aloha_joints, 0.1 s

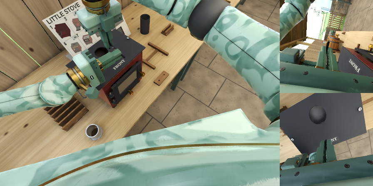R joints 80 6 -67 81 125 -139 -82, 476 1 329, 0 0 -100, 42 -91 0, 4. L joints 64 45 -95 122 -59 -22 39, 412 -19 334, 43 -90 1, 0 0 -100, 4. Torso joints 402. Base. Head -14 64. Camera 106 -15 658, 43 -11 -90, -25 -97 0
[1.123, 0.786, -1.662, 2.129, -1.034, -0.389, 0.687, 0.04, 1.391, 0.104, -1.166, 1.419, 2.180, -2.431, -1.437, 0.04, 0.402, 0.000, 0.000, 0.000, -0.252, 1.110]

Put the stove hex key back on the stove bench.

[1.124, 0.785, -1.662, 2.128, -1.032, -0.388, 0.688, 0.00, 1.392, 0.104, -1.167, 1.420, 2.182, -2.431, -1.435, 0.22, 0.402, 0.000, 0.000, 0.000, -0.252, 1.110]
